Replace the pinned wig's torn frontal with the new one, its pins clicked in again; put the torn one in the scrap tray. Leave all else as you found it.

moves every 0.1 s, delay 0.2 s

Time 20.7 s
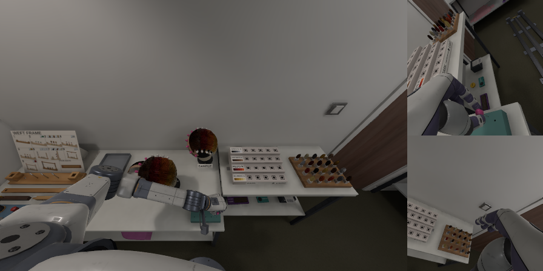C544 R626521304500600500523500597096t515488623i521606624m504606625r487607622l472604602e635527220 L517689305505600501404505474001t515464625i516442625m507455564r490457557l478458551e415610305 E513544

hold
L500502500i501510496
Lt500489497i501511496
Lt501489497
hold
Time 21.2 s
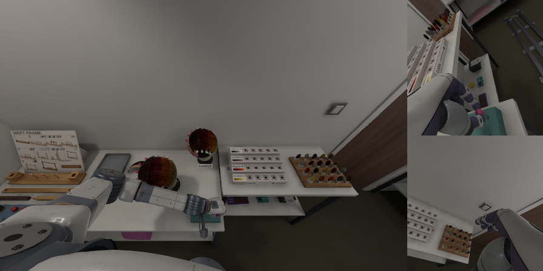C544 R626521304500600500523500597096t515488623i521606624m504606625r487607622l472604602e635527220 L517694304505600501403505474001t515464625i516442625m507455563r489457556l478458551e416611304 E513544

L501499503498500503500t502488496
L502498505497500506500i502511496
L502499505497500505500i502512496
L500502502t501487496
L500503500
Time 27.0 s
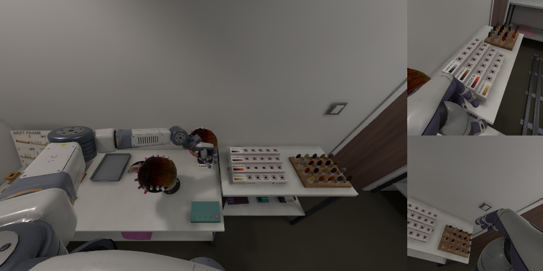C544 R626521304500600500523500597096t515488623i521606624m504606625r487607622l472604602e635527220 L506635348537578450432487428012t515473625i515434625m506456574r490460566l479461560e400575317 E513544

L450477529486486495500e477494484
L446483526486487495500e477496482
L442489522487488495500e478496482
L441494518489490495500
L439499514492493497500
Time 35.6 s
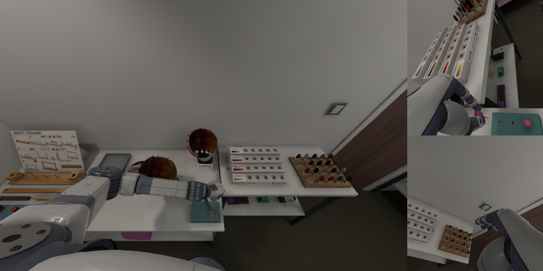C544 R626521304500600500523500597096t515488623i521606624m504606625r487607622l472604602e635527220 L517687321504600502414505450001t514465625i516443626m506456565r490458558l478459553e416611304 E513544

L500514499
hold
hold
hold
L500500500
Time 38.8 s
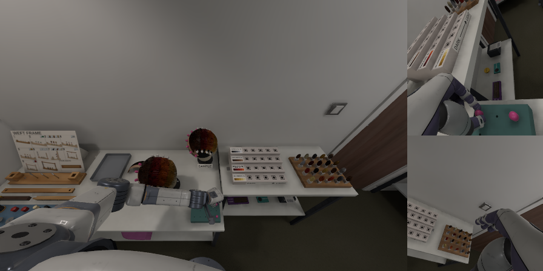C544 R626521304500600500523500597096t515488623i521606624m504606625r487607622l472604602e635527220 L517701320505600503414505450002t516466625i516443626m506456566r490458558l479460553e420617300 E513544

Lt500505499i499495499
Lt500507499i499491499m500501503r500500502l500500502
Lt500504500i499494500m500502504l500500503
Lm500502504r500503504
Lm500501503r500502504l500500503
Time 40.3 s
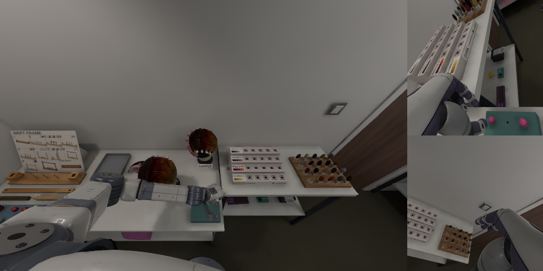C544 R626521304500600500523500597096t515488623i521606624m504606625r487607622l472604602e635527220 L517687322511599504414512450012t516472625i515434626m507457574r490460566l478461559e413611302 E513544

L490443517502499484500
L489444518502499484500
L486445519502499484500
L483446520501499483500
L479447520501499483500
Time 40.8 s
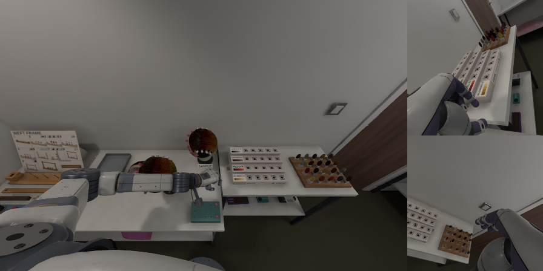C544 R626521304500600500523500597096t515488623i521606624m504606625r487607622l472604602e635527220 L514660330536593508421535450012t516472625i515434626m507457574r490460566l479461560e398602301 E513544

L476449519501499483500
L472452519501499484500
L468454520500498484500
L464458520499498484500
L459461519498499485500
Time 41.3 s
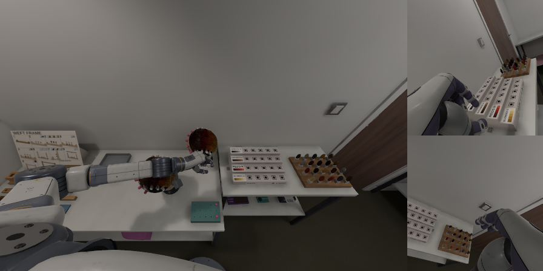C544 R626521304500600500523500597096t515488623i521606624m504606625r487607622l472604602e635527220 L502634340560580510434556449012t516472625i515434626m507457574r490460566l479461560e383590294 E513544

L454467518498499486500
L450472517497500487500
L446479515496500488500e481474480
L444483514496501489500
L442492511495502491500
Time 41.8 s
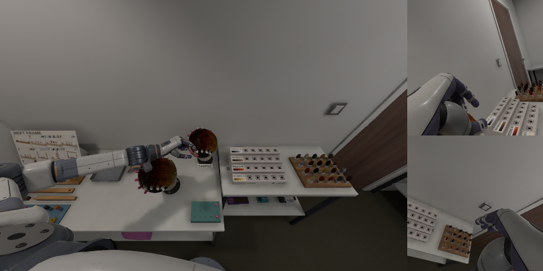C544 R626521304500600500523500597096t515488623i521606624m504606625r487607622l472604602e635527220 L480618349576564508449567446012t516472625i515434626m507457574r490460566l479460560e372576285 E513544

L440497510494502493500
L440504508494503495500
L441509506494504496500
L441514504494505496500
L443518503494505497500
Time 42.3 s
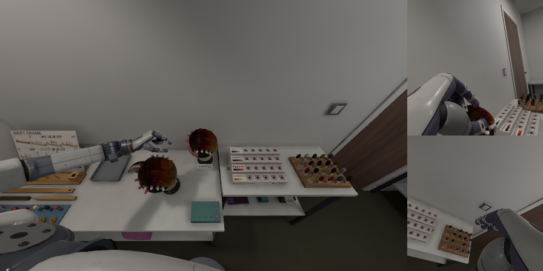C544 R626521304500600500523500597096t515488623i521606624m504606625r487607622l472604602e635527220 L452617353583556499455567441012t516472625i515434626m507457574r490460566l479460560e367568280 E513544

L445523501494505498500
L447526499494506499500
L450529498495506499500
L456531497495506499500
L464533495495506500500
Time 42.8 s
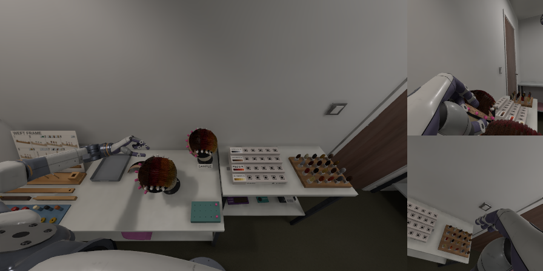C544 R626521304500600500523500597096t515488623i521606624m504606625r487607622l472604602e635527220 L425627353585552487452563439012t516472625i515434626m507457574r490460566l479460560e369573282 E513544

L474531494496506500500
L490527493497505500500
L505522493
L513516494
L513510496
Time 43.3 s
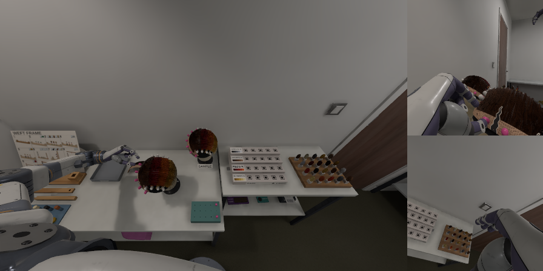C544 R626521304500600500523500597096t515488623i521606624m504606625r487607622l472604602e635527220 L415641349583550477448560439012t516472625i515434626m507457574r490460566l479460560e376584287 E513544

L508505498
L503502499
hold
hold
hold
Lt499494500i500506500
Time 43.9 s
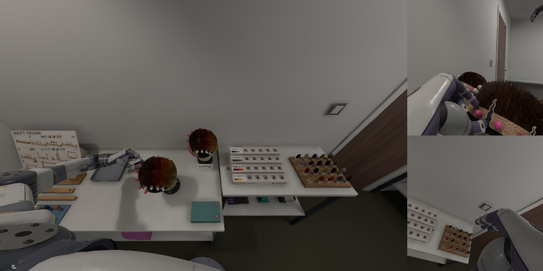C544 R626521304500600500523500597096t515488623i521606624m504606625r487607622l472604602e635527220 L418644348583550477447559439012t516472625i515434626m507457574r490460566l479460560e376585287 E513544

hold
Lt500494500i501507500
Lt500494499i501508499
L501500500t500494499i501508499
Lt500499499i501508499
Li501508499
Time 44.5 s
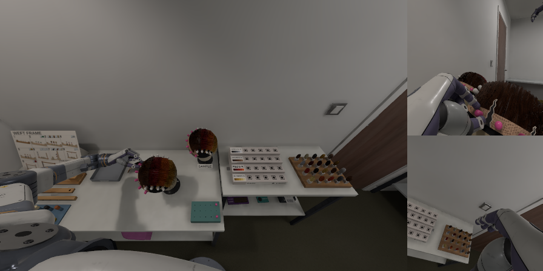C544 R626521304500600500523500597096t515488623i521606624m504606625r487607622l472604602e635527220 L418644348583550477447560439002t515466625i516441626m507457574r490460566l479460560e376585287 E513544

Lt501492498i502509497
L500500500t502479493i504519492m500499498r500500498l500500498
L499500500t504469487i506528485m500500497r500500497
L498499500t504468485i505531483m500500497l500500497
L496497501t503475490i502523489m500500497r500500497
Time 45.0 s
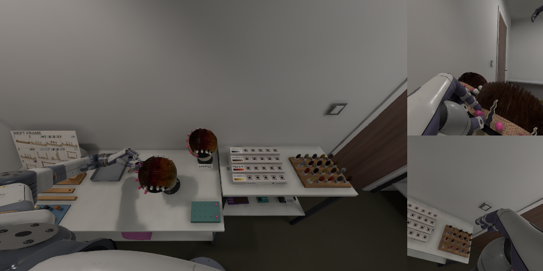C544 R626521304500600500523500597096t515488623i521606624m504606625r487607622l472604602e635527220 L418644348583550477447559439000t515465624i518444626m507456573r490460565l479460559e376585287 E513544

L494496502t505474489i504524489m500500497r500500497l501500498
L492495503t506471487i505526487m500500497r500500497l501499498
L490494504t506468485i505529485m500500497r500500497l501499498
L490494504m500500497l500500498
L491494504m500500497r500499497l500500498
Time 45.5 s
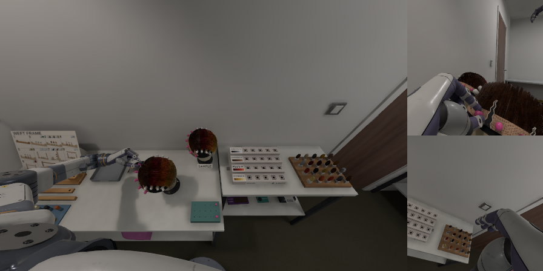C544 R626521304500600500523500597096t515488623i521606624m504606625r487607622l472604602e635527220 L417643349583550477447559439000t514464624i516445626m507457568r490460561l479460555e376585287 E513544

L492495503m500500497l500500498
hold
Lt507469485m500499498r499499499l500499498
Lt506472488i505526487r499499499
Lt505480493i503519492m500499499r499499499
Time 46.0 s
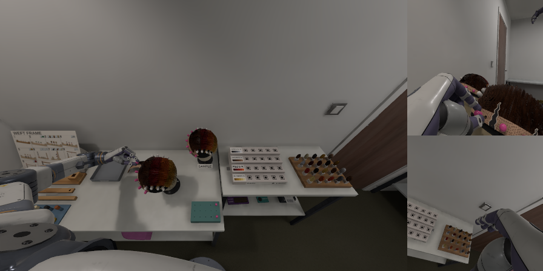C544 R626521304500600500523500597096t515488623i521606624m504606625r487607622l472604602e635527220 L414641350583550477447559439000t514464624i516444626m507456564r490459557l479460552e376585287 E513544

Lt505485495i502514494r500499499l500499499
L498499501t505488496i502511496r500499499
L497498501t503489497i502510497r500499499
L495496502t501490497i501509497
L493495502t500491498
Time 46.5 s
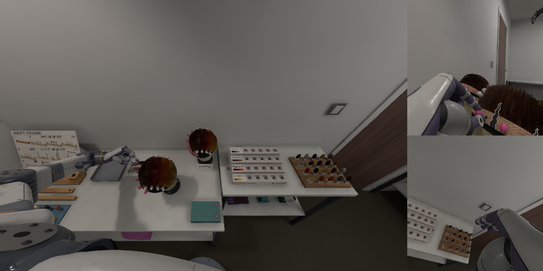C544 R626521304500600500523500597096t515488623i521606624m504606625r487607622l472604602e635527220 L414641350583550477447559439000t517464624i516443626m507455563r490457556l478458550e376585288 E513544

L493490504501499500500t500492498i501509497r500500501l500500501
L496483507501498500500i501508497m500500501l500501501
L508476510503496500500
L524473511504495500500i501507498m500500502r500500501l501501501
L541472510505494501500t500492498
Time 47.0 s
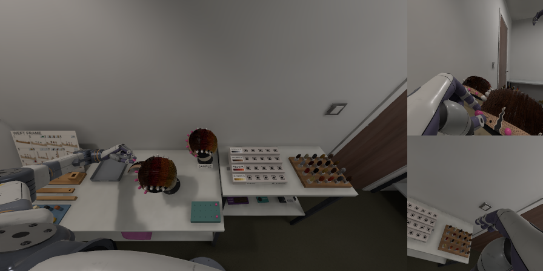C544 R626521304500600500523500597096t515488623i521606624m504606625r487607622l472604602e635527220 L411636352584551479448560439001t517465625i516443626m507455563r490457556l478458551e374581286 E513544

L551473508506493501500l501500501
L556477505506493501500t500492497i502509497
L559481502506493501500t500490497i502511497
L560485500507494502500t500489496i502512496m500500499r500500499l500500499
L561489497507495503500t500488496i502513495e499496500
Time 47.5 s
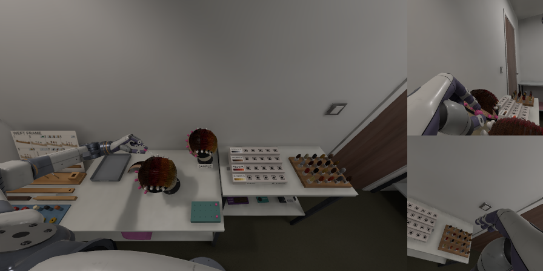C544 R626521304500600500523500597096t515488623i521606624m504606625r487607622l472604602e635527220 L433624357584553492454565440001t517465625i516443626m507455565r490457557l478459552e369572281 E513544

L562494494507496504500t501487496i502514495m500500498l500499499e502502504
L563499490506496506500t501486495i502514495e504506506
L562505486506497507500r500499499
L560511482506498509500
L556518478505499511500
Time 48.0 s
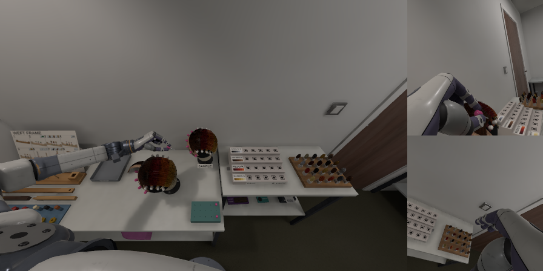C544 R626521304500600500523500597096t515488623i521606624m504606625r487607622l472604602e635527220 L463620354581559504453568444000t516464624i516444626m507455563r490457556l478458551e370573283 E513544

L552523474504500513500
L546529472503500515500
L541534470502501516500
L535538467501501517500
L530541466500502517500
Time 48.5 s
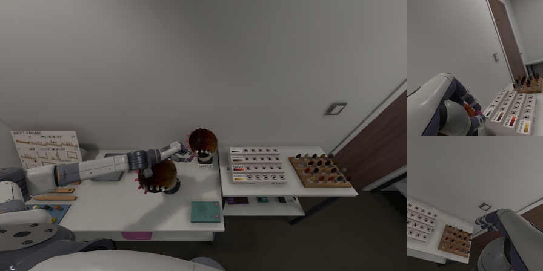C544 R626521304500600500523500597096t515488623i521606624m504606625r487607622l472604602e635527220 L488631343567574510440561448000t516464624i516443626m507455563r490457556l478458551e376585287 E513544

L525545465500502518500
L521546466499502518500t500488496i502513495
L517548465499501518500t500487496i502514495
L513549466498501518500
L509550466498501518500t501488497i502512496
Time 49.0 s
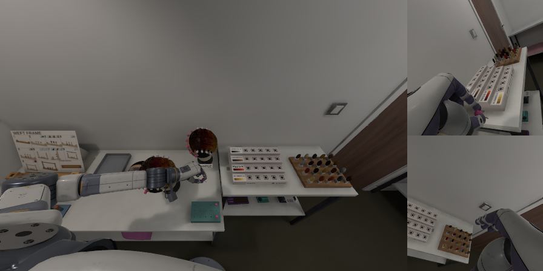C544 R626521304500600500523500597096t515488623i521606624m504606625r487607622l472604602e635527220 L500653326543590508424541450000t516464624i516444626m507455563r490457556l478458551e385597291 E513544

L506550468498501517500t501487496i502513495
L504548471498501516500t501488496i502512496
L502545475498500515500t501492497i501508497
L500540480498500512500t501493498i501507498m500500501r500501501l501501501
L499535485498500509500m500500502e515514499
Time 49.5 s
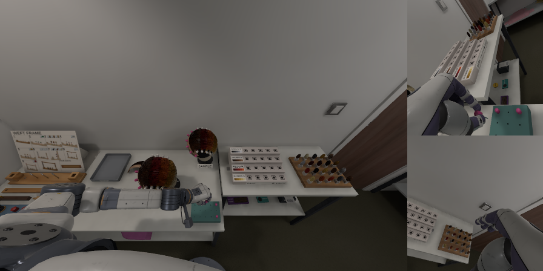C544 R626521304500600500523500597096t515488623i521606624m504606625r487607622l472604602e635527220 L503677311516599505415517450000t515465625i516444626m507455563r490457556l478458551e396610290 E513544

L499528491499500506500i501507498r500501502
L500522496m500501502l500500501
L500515499
L500508500
hold
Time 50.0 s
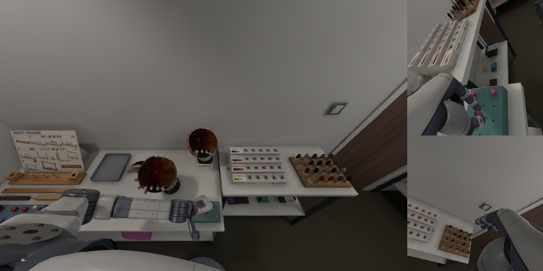C544 R626521304500600500523500597096t515488623i521606624m504606625r487607622l472604602e635527220 L502692305505600503414505450001t515465625i516443626m507456565r490458558l478459552e401615288 E513544

hold
hold
L500500500499500500500
L500501500499500499500
L500502500499500498500
L500503500
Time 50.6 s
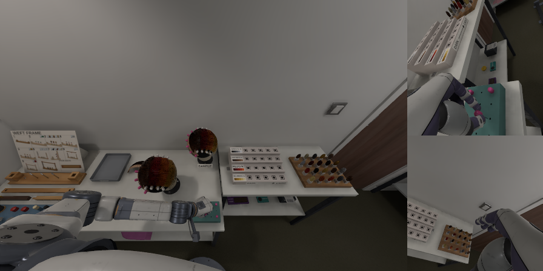C544 R626521304500600500523500597096t515488623i521606624m504606625r487607622l472604602e635527220 L502693305505600502414506450000t515465625i516443626m507456565r490458558l478459553e401615288 E513544

L500503500
L500503500
L500503500
hold
L500502500
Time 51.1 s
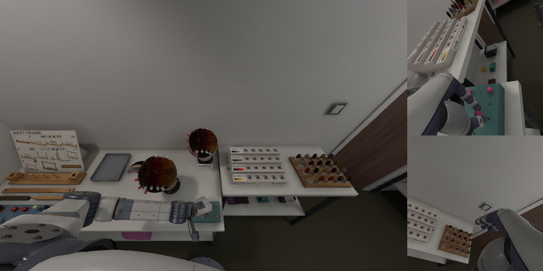C544 R626521304500600500523500597096t515488623i521606624m504606625r487607622l472604602e635527220 L502694305507600502414507450000t515465625i516443626m507456565r490458558l478459553e401616287 E513544

L500502500
L500503500
L500504500
L500505500
L500506500
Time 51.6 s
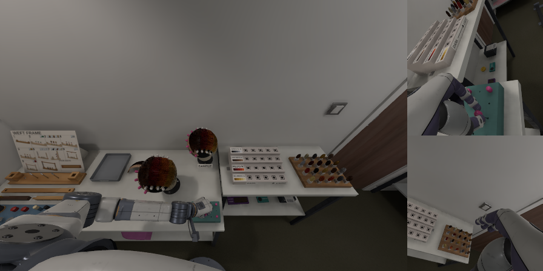C544 R626521304500600500523500597096t515488623i521606624m504606625r487607622l472604602e635527220 L502696305507600502414507450000t515465625i516443626m507456565r490458558l478459553e402616287 E513544

L500506500
L500505499
L500505500
L500506500
L500506500
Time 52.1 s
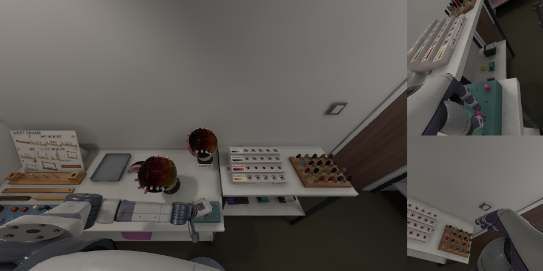C544 R626521304500600500523500597096t515488623i521606624m504606625r487607622l472604602e635527220 L502698305507600502414507450000t515465625i516443626m507456565r490458558l478459553e402617286 E513544

L500505500
L500504500
hold
hold
hold
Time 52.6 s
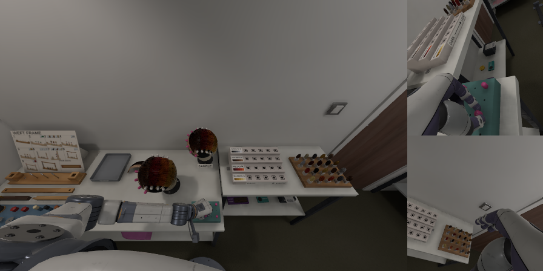C544 R626521304500600500523500597096t515488623i521606624m504606625r487607622l472604602e635527220 L502701305507600502414507450000t515465625i516443626m507456565r490458558l478459553e403618286 E513544

Lt501495498i501506498
Lt500498500i500502500
Lt500501500i500499500
Lt500503500i500497500
Lt500505499i499495499
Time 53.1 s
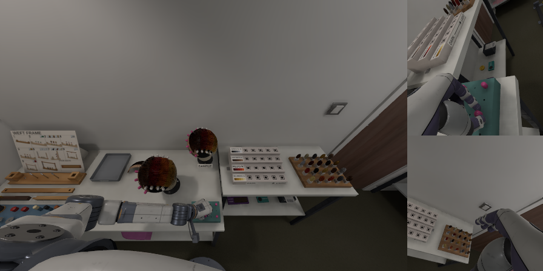C544 R626521304500600500523500597096t515488623i521606624m504606625r487607622l472604602e635527220 L502701305507600502414507450002t515466625i516442627m507456565r490458558l478459553e403618286 E513544

Lt500508500i499490499m500500502r500500502l500502502
Lt500504500i499493499m499499504l500501504
Li500497500m499500504r500503504
Lm500499504r500502504l500500503
Lm500500502
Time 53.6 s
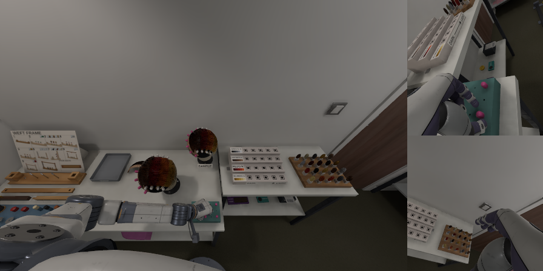C544 R626521304500600500523500597096t515488623i521606624m504606625r487607622l472604602e635527220 L502701305507600502414507450013t515472624i515434625m506456569r490459561l478460556e403618286 E513544

Lm500500502r500500502l500500502
L500497500m500500502r500500502
L499492500r500500502l501500501
L497484499500500499500m500500502r500500502l501501501
L492477497500500497500
